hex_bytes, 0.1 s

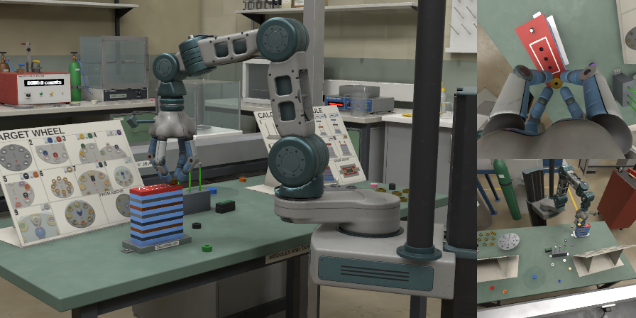R -159 315 1647, 0 100 0, 43 0 90, 27, tips 0 -23 156, 23 0 157, 0 24 157, -23 0 157. Base. Camera 1342, 0 16 99, 100 -1 0

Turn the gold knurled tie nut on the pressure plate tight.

800800800801800591D038008008008008008008008008007F4800801800800800
